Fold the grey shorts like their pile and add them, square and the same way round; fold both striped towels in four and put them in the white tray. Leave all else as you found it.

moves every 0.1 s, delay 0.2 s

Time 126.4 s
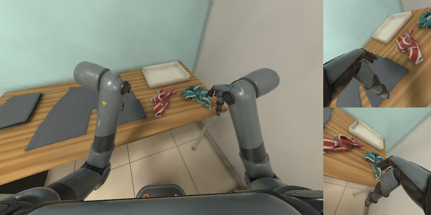C549 R563594341500600500497500600096t517487622i529606624m506607625r482607621e587612261 L454590345500600501503501400096t517513622i529394623m506393625r482393621e437614271 E497549

hold
E510500
E534499
E567498
E598497
E617497
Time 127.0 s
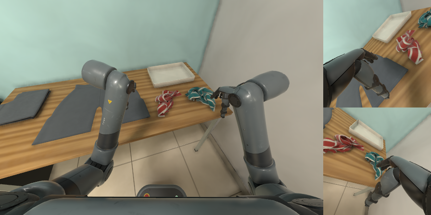C549 R576594332500600500509500600096t517487622i529606624m506607625r482607621e590612250 L468590349500600501491501400096t517513622i529394623m506393625r482393621e442614279 E505549

E620496
E606497
E577498
hold
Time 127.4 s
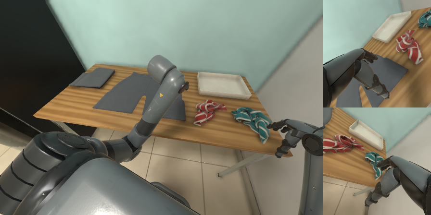C548 R612594289500600500552500586096t517487622i529606624m506607625r482607621e589613209 L522590351500600501449501414096t517513622i529394623m506393625r482393621e468614298 E530548

hold
hold
hold
hold
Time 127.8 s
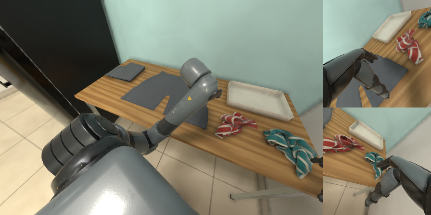C548 R621594265500600500568500573096t517487622i529606624m506607625r482607621e582613191 L546590344500600501432501426096t517513622i529394623m506393625r482393621e482614303 E542548

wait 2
R500498500 L500498500
R500492500e500492500 L500492500e500492500
R500484500e500483500 L500484500e499483500
R500479500e500479500 L500479500e500479500
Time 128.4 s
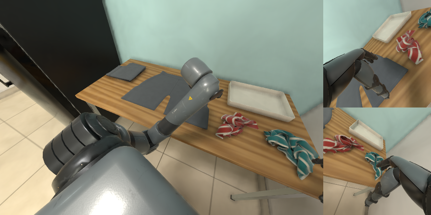C548 R621594264500600500568500573096t517487622i529606624m506607625r482607621e582613191 L546590344500600500432501426096t517513622i529394623m506393625r482393621e483615303 E542548

R499480499e499480499 L499480500e499480499
R500486500e499485499 L499486500e499485499
R500494500e499493499 Le499494499
R500499500
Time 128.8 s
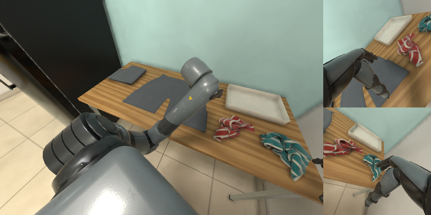C548 R621594264500600500568500573096t517487622i529606624m506607625r482607621e582614191 L546590344501600501432501426096t517513622i529394623m506393625r482393621e483615304 E542548

hold
hold
hold
B504500503
B516500512
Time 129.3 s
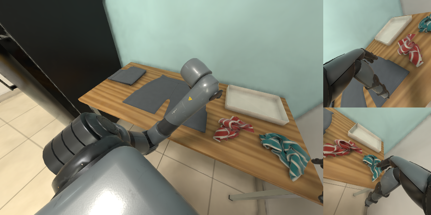C548 R621594264500600500568500573096t517487622i529606624m506607625r482607621e582613191 L546590344500600500432501426096t517513622i529394623m506393625r482393621e482614303 E542548

B530501523
B543501533
R502502506 B552502539
R501501504 L501501503 B556502542
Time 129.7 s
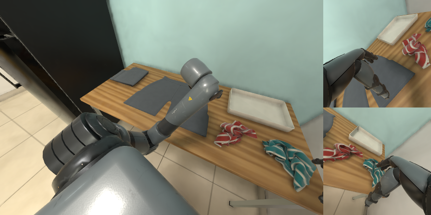C548 R621594265501600501568499573096t517487622i529606624m506607625r482607621e580613189 L546590344501600501432501426096t517513622i529394623m506393625r482393621e482615303 E542548

B554502541
B550502536
B541501530
B528501519
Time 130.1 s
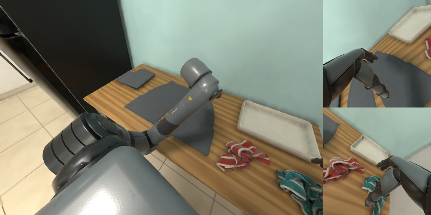C548 R621594265500600500568500573096t517487622i529606623m506607625r482607621e579613187 L546590344500600500432500426096t517513622i529394623m506393625r482393621e481614301 E542548

B513500509
R497498495 L498497495 B504500505
B502500510
L499499499 B505500521
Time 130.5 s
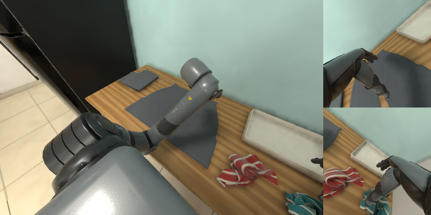C548 R621594264500600500568500573096t517487622i529606623m506607625r482607621e581612190 L546591343500600500432500426096t517513622i529394623m506393625r482393621e482614302 E542548

B509501532
R501501505 B512501541
L499501502 B514501548
B516501555
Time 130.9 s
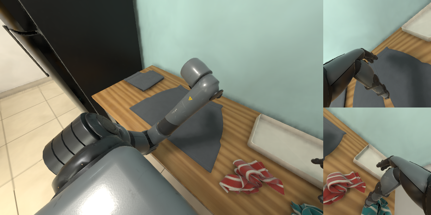C548 R621594265500600500568500573096t517487622i529606623m506607625r482607621e582613191 L546590344500600500432501426096t517513622i529394623m506393625r482393621e482614303 E542548

B517501560
R500500501 B519502566
B521502572
L499501502 B522502574
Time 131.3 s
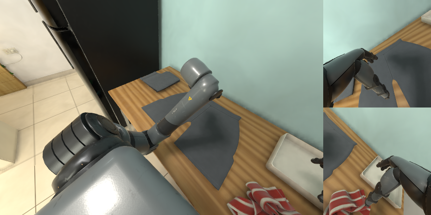C548 R621594265500600500568500573096t517487622i529606623m506607625r482607621e582613192 L546590344500600501432501426096t517513622i529394623m506393625r482393621e482614304 E542548

B523502576
B524502577
B523502577
B523502577
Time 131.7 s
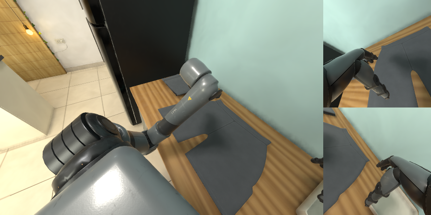C548 R621594265500600500568500573096t517487622i529606623m506607625r482607621e582613191 L546590344500600500432501426096t517513622i529394623m506393625r482393621e482614303 E542548

B522502575
B522502572
B520502568
B518502562
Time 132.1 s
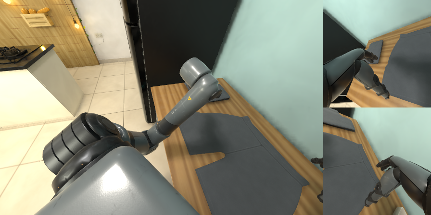C548 R621594265500600500568500573096t517487622i529606623m506607625r482607621e580613188 L545590344500600500432501426096t517513622i529394623m506393625r482393621e483614302 E542548

L500499499 B516502556
B515501549
B512501541
R500500499 B510501533
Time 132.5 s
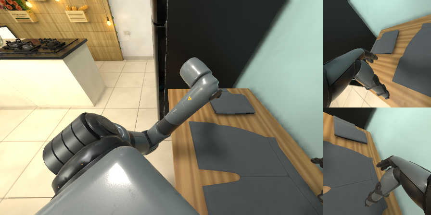C548 R621594265500600500568500573096t517487622i529606623m506607625r482607621e582613191 L546590344501600500432501426096t517513622i529394623m506393625r482393621e482614303 E542548

B507501525
L500499499 B504501516
R500499498 L501499498
hold
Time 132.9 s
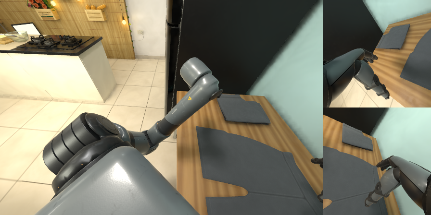C548 R621594265500600500568500573096t517487622i529606623m506607625r482607621e582613190 L546590344500600500432501426096t517513622i529394623m506393625r482393621e482614303 E542548

L500500499
hold
hold
hold
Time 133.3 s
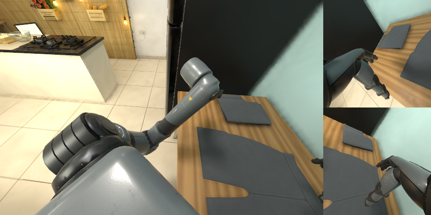C548 R621594265500600500568500573096t517487622i529606623m506607625r482607621e582613191 L546590344500600501432501426096t517513622i529394623m506393625r482393621e482614303 E542548

hold
hold
B500500500 E498500
E483503
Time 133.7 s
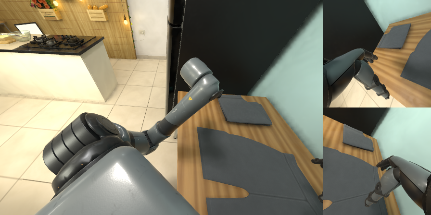C548 R621594265500600500568500573096t517487622i529606623m506607625r482607621e582613191 L546590344500600501432501426096t517513622i529394623m506393625r482393621e482614303 E542548

E455508
E421514
E392520
E372524
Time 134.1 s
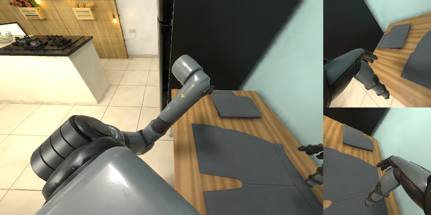C549 R617594278500600500559500580096t517487622i529606623m506607625r482607621e586612201 L533590348500600501441501419096t517513622i529394623m506393625r482393621e475614301 E536549

E368525
E378523
E402518
E435512
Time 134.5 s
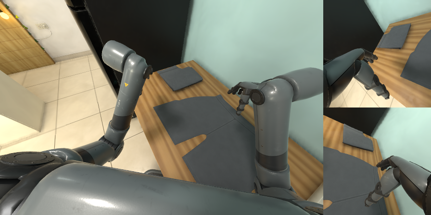C555 R576592334500600500509500600096t517487622i529606623m506607625r482607621e590611252 L468588351500600501491501400096t517513622i529394623m506393625r482393621e443612280 E505555

hold
hold
hold
hold
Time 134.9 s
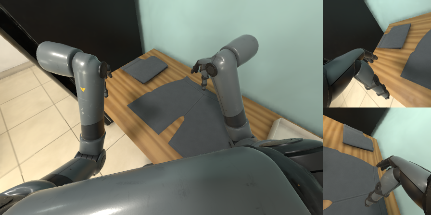C558 R545591352500600500481500598096t517487622i529606623m506607625r482607621e581610277 L436587338500600501520501402096t517513622i529394623m506393625r482393621e432611263 E488558

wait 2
R500500501t500501500i500499500m500499500r500499500 L500500500500501500500t500499500i500501500m500501500r500501500
R500500503t500506502i499494501m500493500r501493500 L501500501500503500500t500494502i499506501m500507500r501507500e492499499
R500501505500499500500t500511502i499489501m500488500r501488500 L501500502500505500500t500489502i499511501m500512500r501512500e488498499
R499502508500498500500t500514501i499485501m500488500r501489500 L502500502500507500500t500486501i499515501m500512500r501512500e488498499
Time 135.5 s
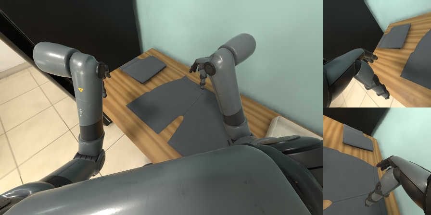C558 R544591353500600500480500598096t517488622i529605624m506607625r482606621e581610278 L436587338500600501519501402096t517512622i529395624m506393625r482394621e430611263 E488558

R499502510500498500500t500513500i499487500m500488500r501489500 L503501503500509500500t500487500i499513500m500512500r501512500e486497498
R500502512500498500500t500510500i499488500m500488500r501488500 L503501504500511500500t500490499i499512500m500512500r501512500e483496498
R500503514500497500500t500510500i499490500m500488500r501488500 L504502504500513499500t500490500i499510500m500512500r501512500e488497498
R499504516500497500500t500507500i500495500m500494500r501490500 L504503505500515499500i500505500m500505500r500505500
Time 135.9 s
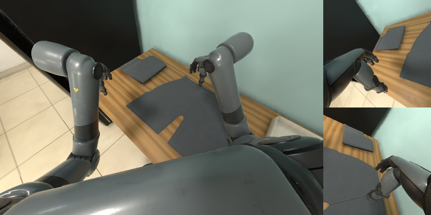C558 R544592356500600500478500598074t517502624i528590625m506594625r483594621e581609280 L437588339499600501509501400074t517498624i528410625m506407625r483407621e426610262 E488558

R500505516500497500500i500496500m500495500r500495500 L505504505500516499500t500494500i500504500m500505500r500505500
R500506517501496500500t500503500m500497500 L505504505500516500500t500495500m500501500
R500506517501496500500t500503500i500497500m500498500 L505505505500517500500t501483498i499509499m500505499
R499506517500496500500t501516498i499490499m500495499 L505506505501517500500t499500500i500501500m500501500
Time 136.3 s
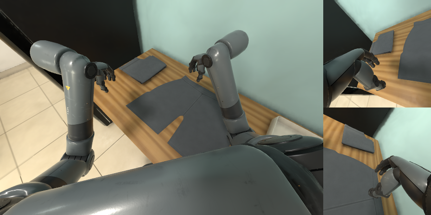C558 R544594364500600500473500596054t517511624i527581625m506582625r484581621e581607283 L440589341500600500483500401054t517488624i527419625m506417625r484418621e422609262 E488558

R499507517500496500500t500502500i500499500m500499500 L505507505501517499500t499502500m500502500e490498499
R500507516500497500500t500498500i500502500 L504508504500517499500e484495499
R500507516501497500500 L504508504500517500500e488495500
R500507516501496500500 L505508504500518500500
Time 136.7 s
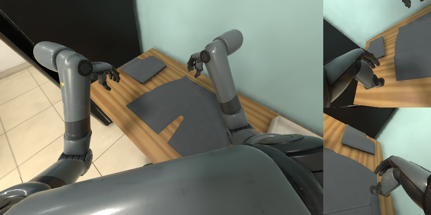C558 R544596371500600500468500595039t518521623i526574624m506579624r484581621e580606286 L442591343500600501461501408046t517483623i526422625m506419624r484419621e420608262 E488558

R500508515500496500500 L505509503500518499500
R500509515500497501500 L504509504500517499500e490494501
R500509514500497501500 L504510504500517500500e484491501
R500509514501496500500 L504511502500517500500e488493502
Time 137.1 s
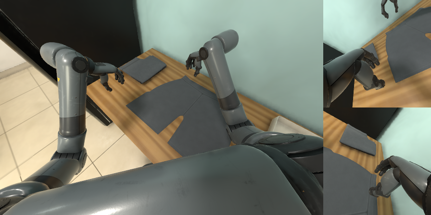C558 R544600379500600500462500593050t517513624i527580625m506580625r484581621e580604289 L444596345500600500435500424049t516486623i527421625m506420624r484419621e414606263 E488558

R500509514501496500500 L504511502500517499500
R501510514500496500500 L504511503500517499500
R501510513500496500500 L504511503500517500500
R501510512500497500500 L504512502500518500500
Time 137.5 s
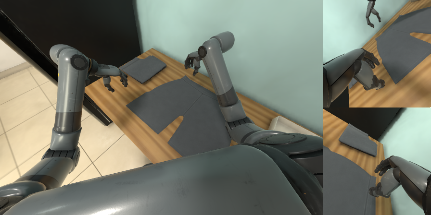C558 R544604385500600500457500590050t517513624i527580625m506580625r484581621e579603292 L446600347500600500417500444049t516486623i527421625m506420624r484419621e411603265 E488558

R500510512501497500500 L504511502500518500500e493492506
R500509512501496500500 L503512502500517500500e489489506
R501510512500496500500 L502512501500517500500e492490506
R501511512500497500500 L503513501500517500500e497492507
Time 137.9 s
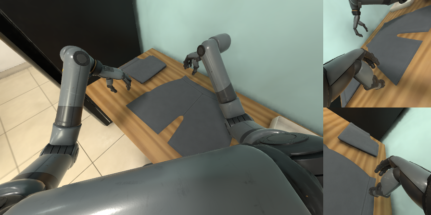C558 R544609391500600500452500587050t517513624i527580625m506580625r484581621e579601294 L448606348500600500405500469049t516486623i527421625m506420624r484419621e408599268 E488558

R501511512500497500500 L504513501500517500500e496491508
R501511511500497500500 L503513501500517500500e493488509
R501512510501497500500 L502513501500517500500e496489509
R501512510501497500500 L503514500500517499500e497489510
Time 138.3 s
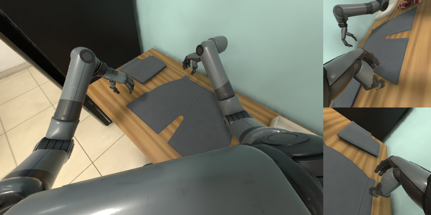C558 R545614396500600499447501585050t517513624i527580625m506580625r484581621e577600297 L449612348500600500400500496049t516486623i527421625m506420624r484419621e406595271 E488558

R502513509500497500500 L504515500500517499500e496488510
R502514509500498500500 L503517500500517500500e500491510
R501514508500498500500 L503518499500516500500e505495509
R501513508501498500500 L503517499500515500500e503493509
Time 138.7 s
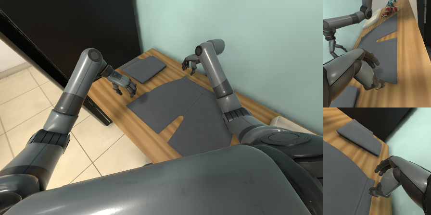C558 R546619400500600500443500582050t517513624i527580625m506580625r484581621e577599299 L450617349500600500402500519049t516486623i527421625m506420624r484419621e405591275 E488558

R501512507501498500500 L502516499501514500500e500491509
R501511505500498500500 L501515499501512500500e501493507
R500509504500498500500 L502512499500510500500
R500507503 L502510499500508500500
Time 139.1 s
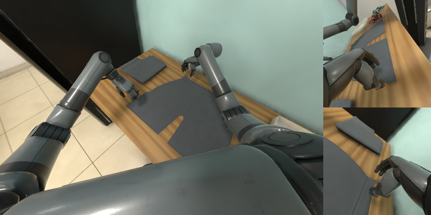C558 R546625404500600500441500580050t517513624i527580625m506580625r484581621e575597301 L451626348500600500410500544049t516486623i527421625m506420624r484419621e406587279 E488558

R500505502 L501506500500505500500
R501503501 L500504500500503500500
hold
hold
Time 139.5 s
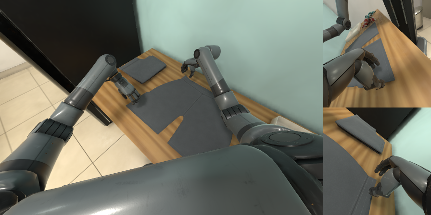C558 R546629405500600500439500580050t517513624i527580625m506580625r484581621e575597301 L452630348500600500415500553049t516486623i527421625m506420624r484419621e408587281 E488558

R500499500
hold
R500500500500499500500
R499503500 L500502499
R499505500 L500504499
